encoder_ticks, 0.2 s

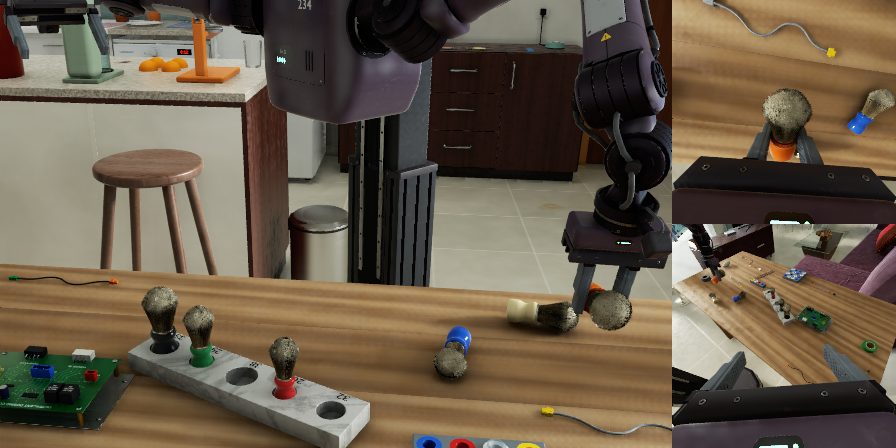R joints 96 58 -70 100 -68 39 -117, 504 -109 367, 6 78 -62, 100 -6 2, 110. L joints 33 126 -81 97 -53 31 -62, 123 630 96, -8 -15 -99, 74 -67 4, 34. Torso joints 726. Base. Camera 860 1016 504, -58 -72 -37, -78 63 1
3139,2707,1250,3183,1272,2488,718,110,2424,3480,1132,3151,1444,2406,1344,34,726,0,0,2048

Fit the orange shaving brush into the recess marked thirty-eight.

3140,2705,1250,3182,1272,2487,719,110,2499,3537,1135,3275,1491,2320,1391,0,726,0,0,2048
